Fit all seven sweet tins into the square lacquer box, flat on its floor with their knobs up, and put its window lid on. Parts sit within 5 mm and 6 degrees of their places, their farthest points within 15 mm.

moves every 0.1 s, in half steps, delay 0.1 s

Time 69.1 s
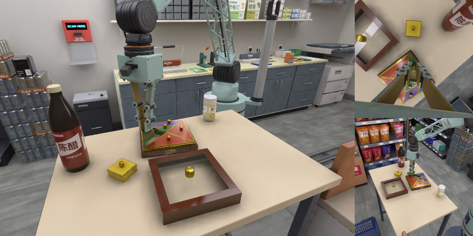C526 R470580402500600499415500552014e525433486

R500510500
hold
hold
hold
R499502497
R499506497
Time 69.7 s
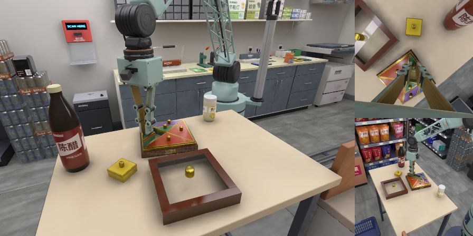C526 R470581402500600500415500552014e525434485

R498510499
R500512500
R500518500
R500522500
R499522497
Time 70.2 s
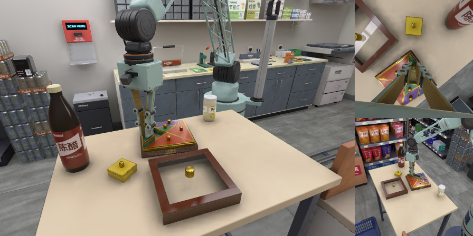C526 R470585402500600500415500552014e523435483

R499520497
R499516497
R498512499
R500506500
hold
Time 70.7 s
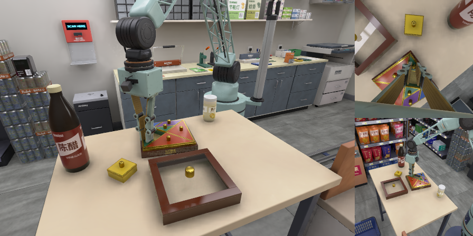C526 R469589401500600500415500552014e522437482

hold
R500500500500500500511
hold
R500498500
hold
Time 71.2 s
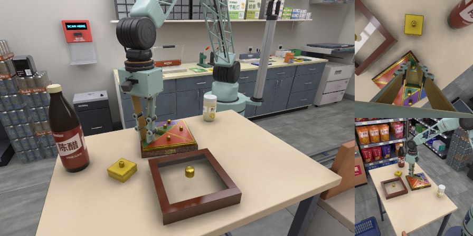C526 R469589401500600500415500552025e522436482

R500496500
R500490500
R498470496
R495452490500500500517
R488454474
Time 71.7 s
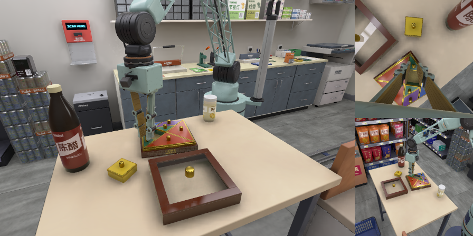C526 R469583400500600500415500552025e524435484

R482472453
R471490427
R462500407500498500500
R456504398
R458506402
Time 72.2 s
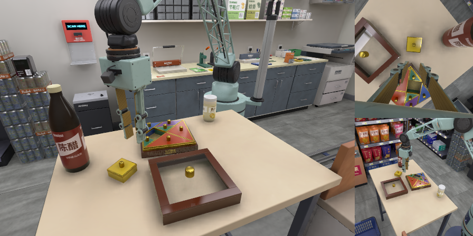C526 R461579381501600501414500551042e518446471

R467512422497498501500
R476522444
R486526470
R494524487
R499514497
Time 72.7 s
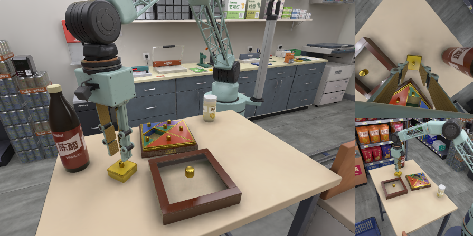C526 R455583368501600501414500551042e512457461

R500506500
hold
hold
hold
R500508500500500500486
R500518500
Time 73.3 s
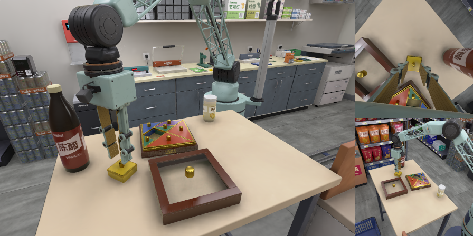C526 R455584368500600500414500551042e513456461

R500526500
R500526500
R500520500
R500514500500500500472
R502506501
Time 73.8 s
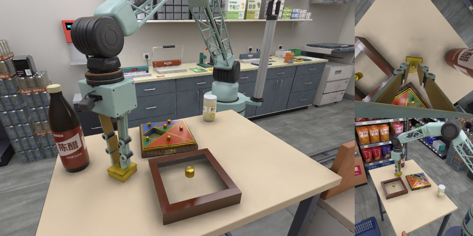C526 R455590368500600500414500551025e512458460

hold
R500502500
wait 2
R500498500
R500492500
R501470503
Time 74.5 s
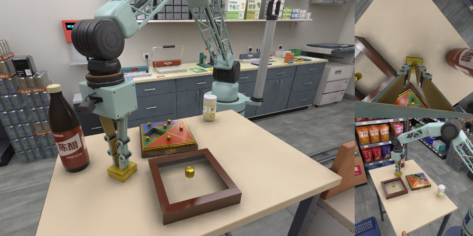C526 R455591368501600500414500551014e512458460

R503450507
R508434521
R516434538500502500500
R525450561
R532470580501504498500
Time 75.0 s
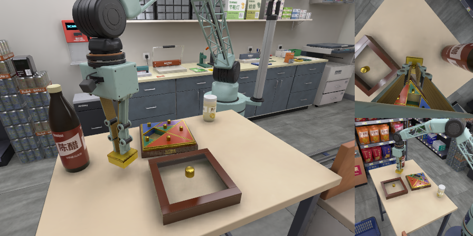C526 R458576374500600499414500551014e517447470

R537490590503504499500
R539496596504504498500
R539498596504504498500
R539498596504504498500
R537502590504504498500
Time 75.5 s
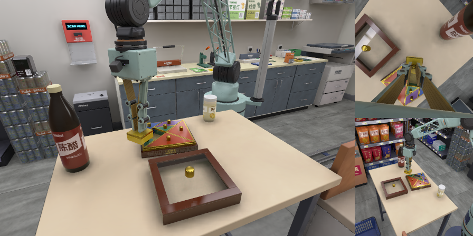C526 R468574399499600498416501554014e526431489

R534506581
R523518557506502499500
R514528535
R506530513504502498500
R502522504
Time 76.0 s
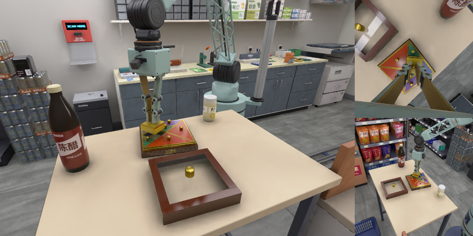C526 R475578415500600499417500556014e530427495

R498512499
R498506499
hold
hold
R500504500
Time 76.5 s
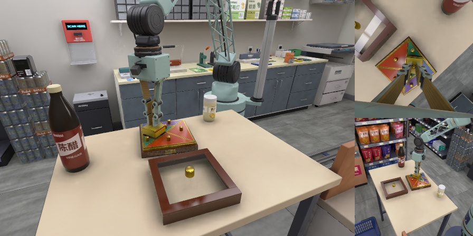C526 R475581415500600500418500557014e529427494

R500506500500498500500
R499510497
R500512500
R500518500
R500522500
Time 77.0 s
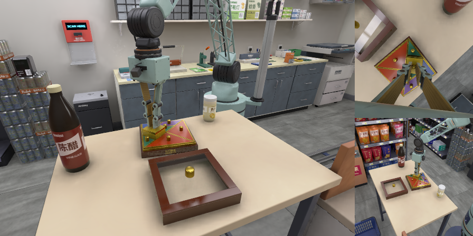C526 R475583415500600500417500556014e528428493

R498522499
R500520500
R500514500
R500512500
hold
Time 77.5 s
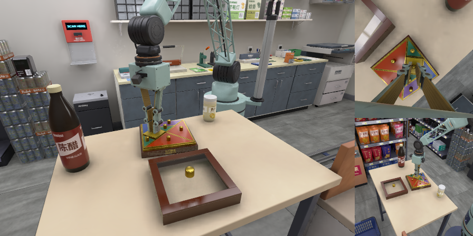C526 R475588415500600500417500556014e526430491

hold
hold
R500500500500500500511
hold
R500498500
hold
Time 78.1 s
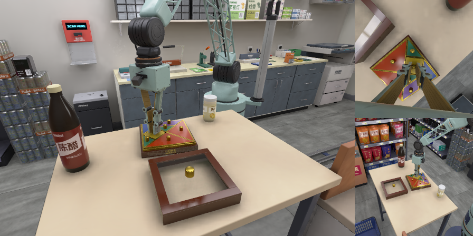C526 R475589415500600500417500556022e526430491

R500496500
R500490500
R501468498
R502444497500500500528
R506426490
